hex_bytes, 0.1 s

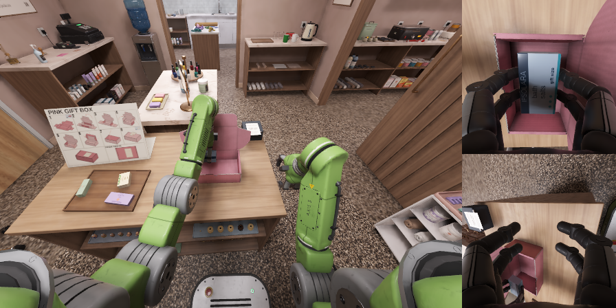R 205 483 351, -1 88 47, 3 47 -88, 52, tips 19 -34 147, 18 34 146, -18 34 146, -18 -35 147. L -118 536 496, -11 99 0, -2 0 100, 49, tips 19 32 146, 18 -33 146, -18 -33 146, -18 32 146. Base. Camera 657, 0 73 68, 100 0 0

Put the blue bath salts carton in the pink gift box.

8008008008008008009658008008008008008008008008008008008007F4803850800800800B9F800800800800800800800800800800800800800800800
